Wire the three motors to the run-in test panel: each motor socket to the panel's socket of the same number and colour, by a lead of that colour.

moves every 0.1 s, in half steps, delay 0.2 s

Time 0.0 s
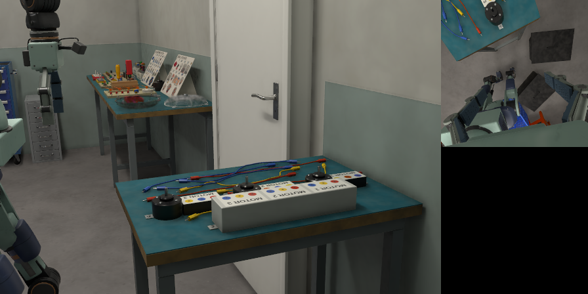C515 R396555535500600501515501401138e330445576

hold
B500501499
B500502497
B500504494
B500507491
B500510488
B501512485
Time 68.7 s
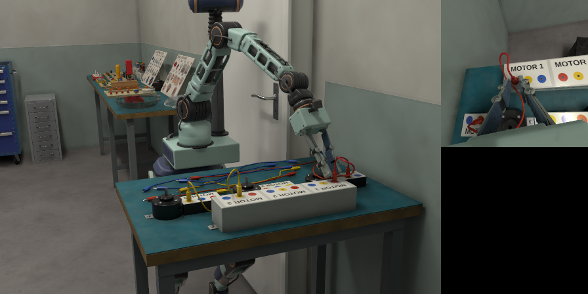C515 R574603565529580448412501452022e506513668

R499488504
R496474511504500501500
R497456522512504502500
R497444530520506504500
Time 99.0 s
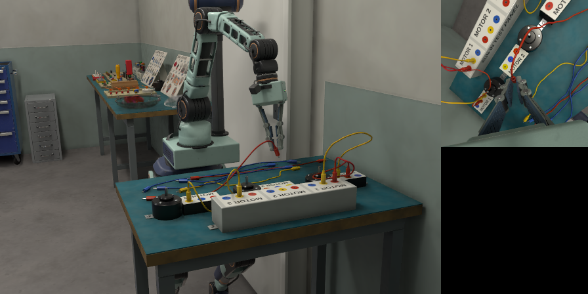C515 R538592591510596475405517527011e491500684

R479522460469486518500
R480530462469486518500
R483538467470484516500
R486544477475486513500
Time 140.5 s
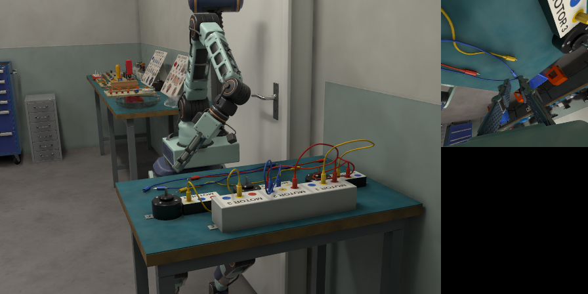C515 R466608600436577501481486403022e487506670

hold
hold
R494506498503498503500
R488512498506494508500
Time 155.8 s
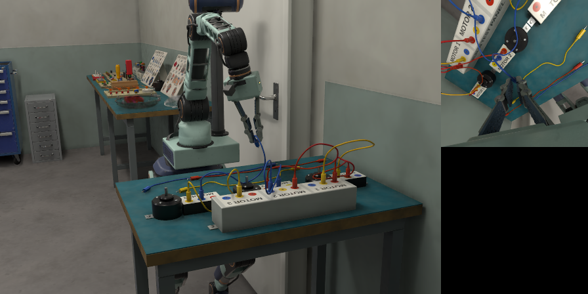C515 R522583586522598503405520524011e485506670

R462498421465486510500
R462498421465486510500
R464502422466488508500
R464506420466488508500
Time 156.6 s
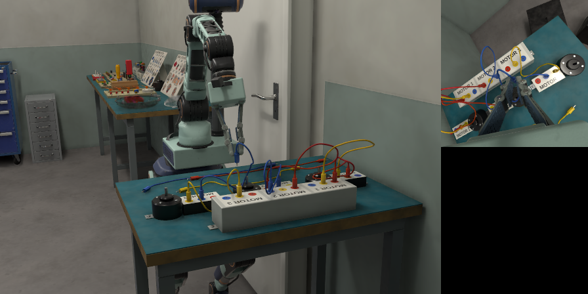C515 R506585552513590458401512495011e482507667

R476548449472490508500
R485548466480492504500
R491538482489496503500
R496522492496498501500
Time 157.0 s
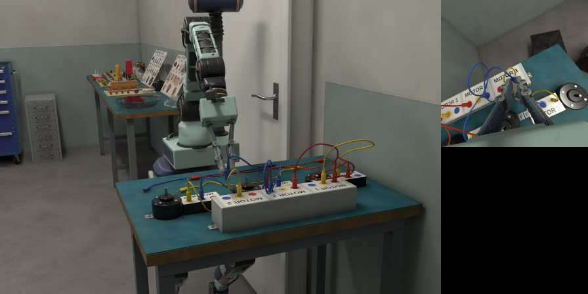C515 R501594540512580442401505486011e480509664

R501510498
hold
hold
hold
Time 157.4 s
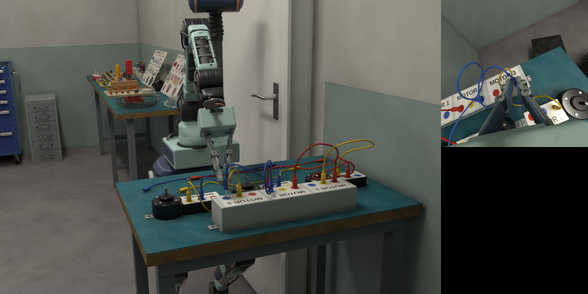C515 R500597539512579440401504485011e480510663

R499504502500500494500
R497508501500500487500
R497510501
R500514500
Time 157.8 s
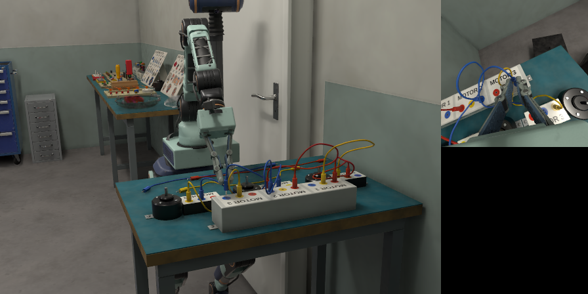C515 R500598539516579440401508485011e477510662

R502516501
R500516500
R500512500499500510500
R502512501498500518500
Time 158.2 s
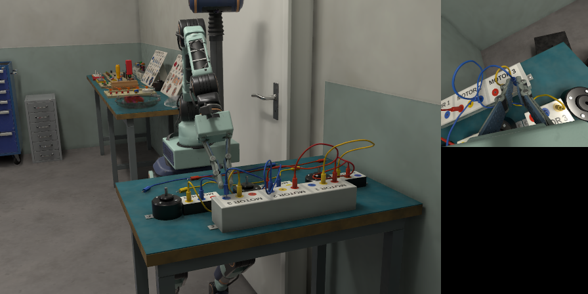C515 R500600539517578440402510485011e476510661

R502516501
R500522500503500505500
R497528501
R497532501
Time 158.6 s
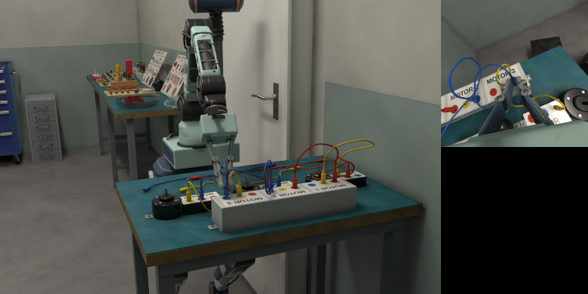C515 R500602539510578438401501485011e482510662

R497534501
R497536503
hold
R498528506
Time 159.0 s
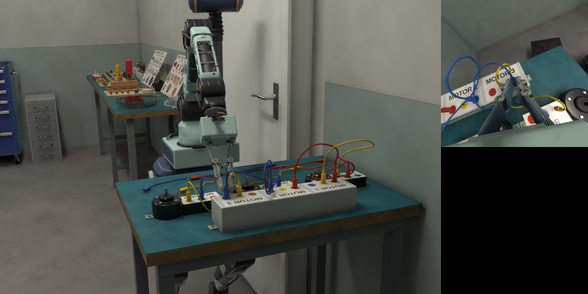C515 R500603539511577437401501485011e482511661

R499528504
R499526502
R499514502
R500500500
R499498502
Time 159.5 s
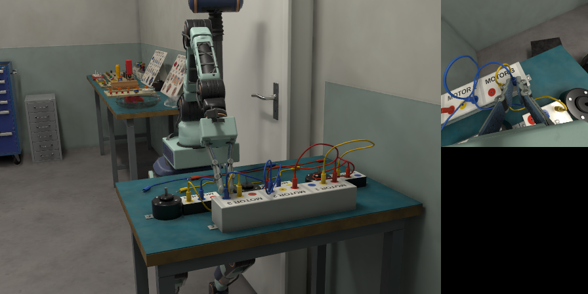C515 R500603539510577438401501485011e482511661

R499498502504500501500
hold
hold
R499498502500500500511
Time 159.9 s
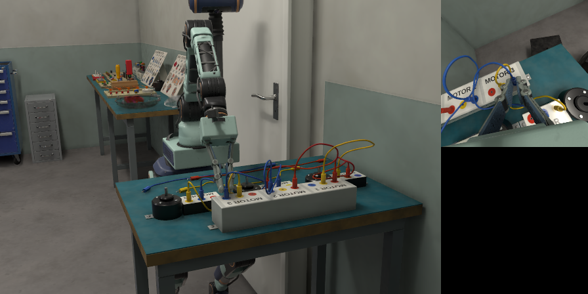C515 R500603539510579440401501485011e482511661

hold
hold
hold
R500498500
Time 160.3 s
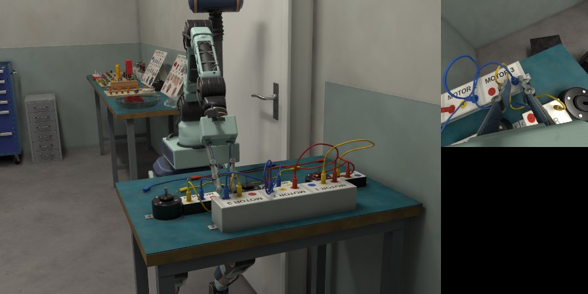C515 R500603539510579440401501485022e482511661

R500486506503502499500
R502470515505504497500
R508450530510508495500
R515440547518510491500
R525440562525514487500
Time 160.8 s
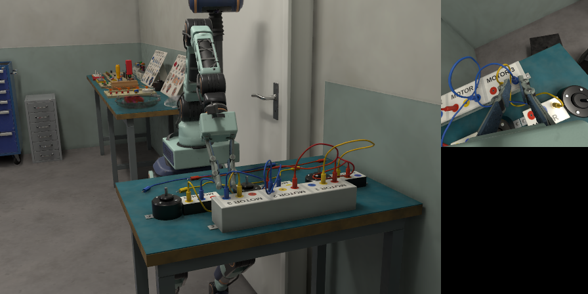C515 R500600541510580441401502486022e482510663

R532456571529518486500
R541474578532520485500
R544488581532520485500
R546500581533520483500
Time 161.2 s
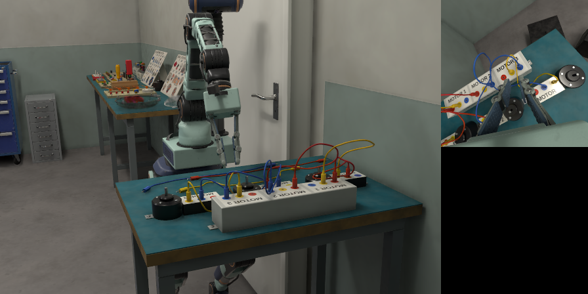C515 R506587555512589456401513499022e483505672

R548508580533520483500
R550514581533518483500
R550518581533518483500
R547520577532518485500
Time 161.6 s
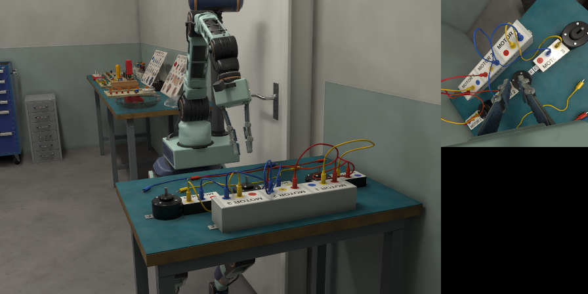C515 R516587573518595476404523518022e484503675

R548520576532518485500
R549522578533518483500
R547522577533520483500
R547524577532520485500
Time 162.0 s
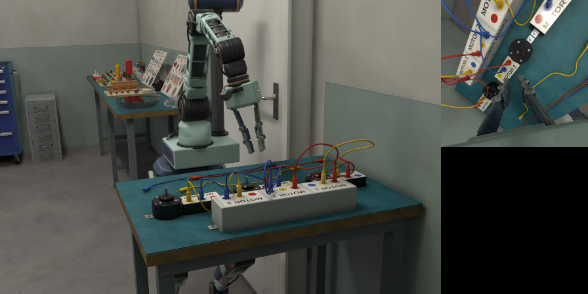C515 R525590588526596493410527535022e485502676

R547524577532518485500
R545526577533518483500
R544528574533518483500
R544532574530518484500
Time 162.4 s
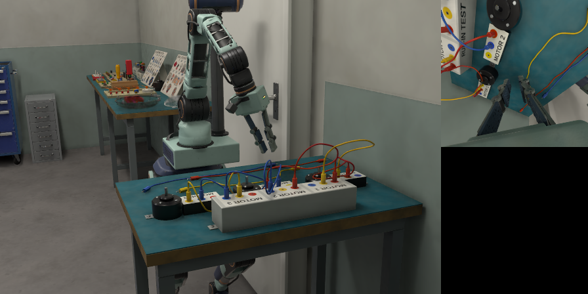C515 R536595605537592510420526554022e485502678

R543536572530518484500
R539536569530518484500
R535536561527516487500
R526528546519512491500
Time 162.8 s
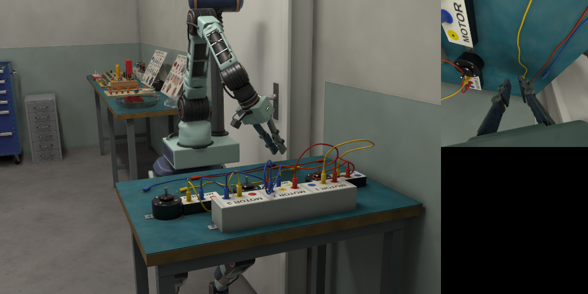C515 R545602621550583525432521570022e485502678

R514518528513506493500
R507508513
hold
R500500500500500500500
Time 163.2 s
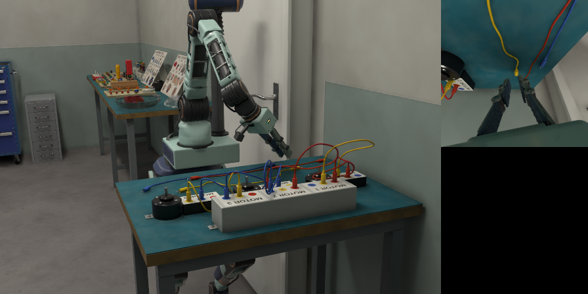C515 R551608632559574532440514579022e485503675

hold
hold
R503504503503504499500
R508512507507506498500
R515522511514510496500
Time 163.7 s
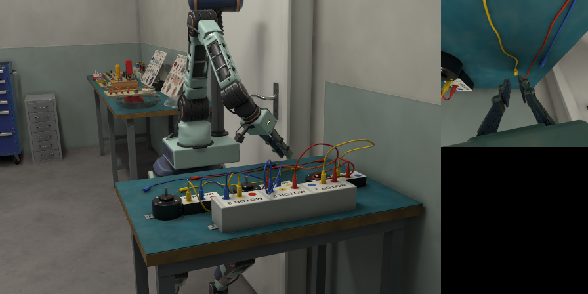C515 R551608632559574532440514579022e485503675

R522530515519516493500
R524536518521518492500
R524538516519516491500
R519536512514512494500
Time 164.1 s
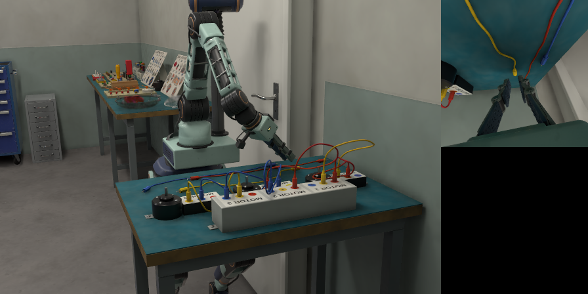C515 R555613634565568534448506585022e486506670

R514528509508508496500
R508518507
R503510503
R502506501500500500500
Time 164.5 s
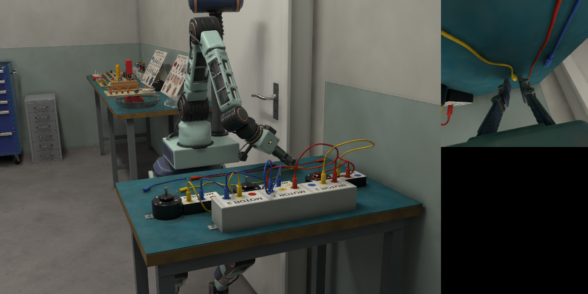C515 R559620637571562535456500590022e487509665

hold
R500500500
R500498500500500500478
hold
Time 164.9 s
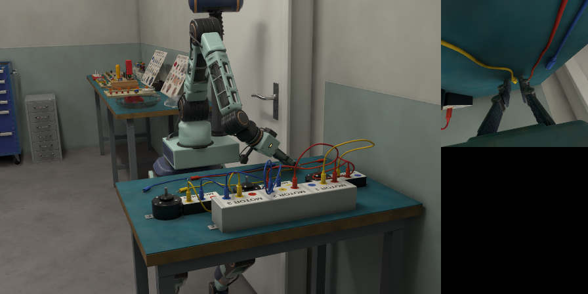C515 R559622637571562535456500590022e487510664

hold
hold
hold
hold
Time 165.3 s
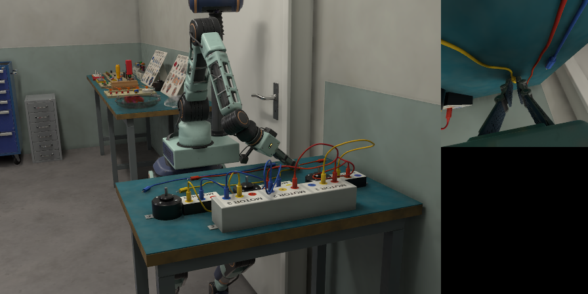C515 R559621637571562535456500590012e487510664

hold
hold
R499490497497498501500
R497478495492494504500
R499464491486490506500
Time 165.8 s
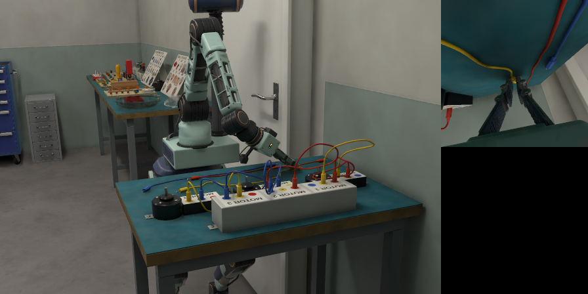C515 R559621637570562535455500589011e487509665

R500456487478484510500
R498452485474480511500
R498450480471480512500
R496452478471480512500
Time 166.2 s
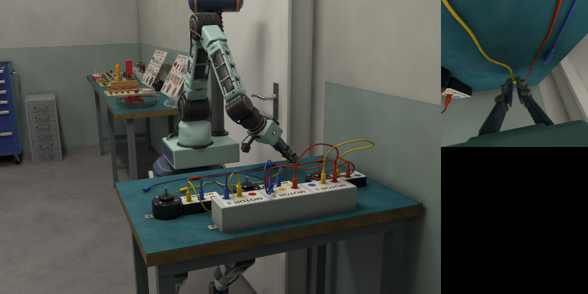C515 R559612634562571532445510583011e487504673

R497452476471478514500
R496456474471478512500
R494462471471480512500
R492464466471480512500
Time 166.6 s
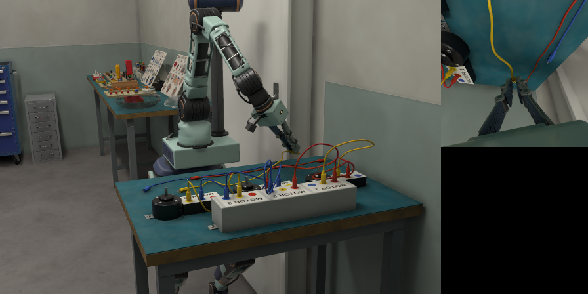C515 R558602629550583524431522569011e487501681

R492468464469478511500
R491472462469478511500
R492476460471480514500
R491482455471480514500
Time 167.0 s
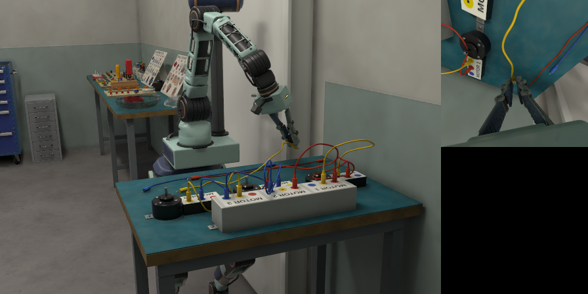C515 R556595622540591512419529551011e487499686

R491486455469478511500
R489490455469478511500
R490492453469480511500
R490496453471480514500
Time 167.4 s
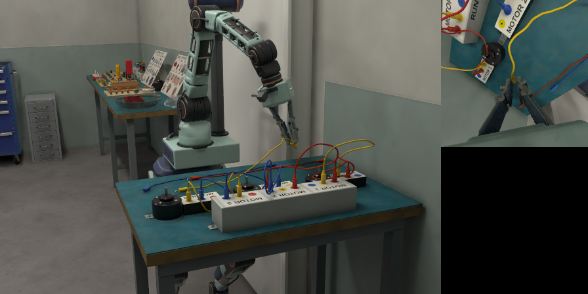C515 R554592613532595498411530534011e488499686

R487500454471480514500
R488504452469478511500
R488504452469478511500
R487508454469480511500
